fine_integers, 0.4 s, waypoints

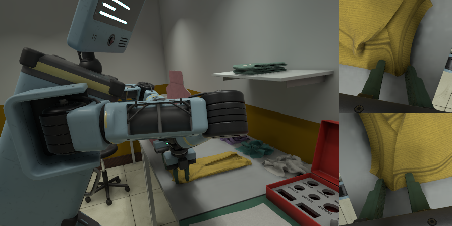R 379 -33 17, 5 16 -99, 100 -3 4, 31. L 374 90 17, 5 -16 -99, -100 0 -5, 31. Base. Camera 156 -747 466, 26 94 -24, 95 -29 -10
37882,-3269,1705,-21846,-21295,-2261,3073,37351,9035,1713,21592,-21635,2212,3149,0,0,0

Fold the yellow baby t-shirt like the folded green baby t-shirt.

37869,-3255,1386,-21840,-21291,-2252,3075,37377,9028,1471,21529,-21565,2298,3145,-6,15,1
